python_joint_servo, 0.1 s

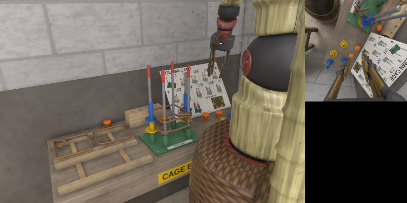R joints 60 3 32 100 10 30 19, 337 -478 285, 20 -18 -96, 98 6 20, 38. Torso joints 223. Base. Camera -25 481 518, 58 -74 -35, -80 -60 -5
arm.servo_j([1.046, 0.046, 0.562, 1.751, 0.179, 0.528, 0.336])
arm.gripper.move(0.038)
torso.move(0.223)
base.move(0.000, 0.000, 0.000)

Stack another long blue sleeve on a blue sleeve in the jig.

arm.servo_j([1.139, 0.073, 0.661, 1.686, 0.410, 0.405, -0.224])
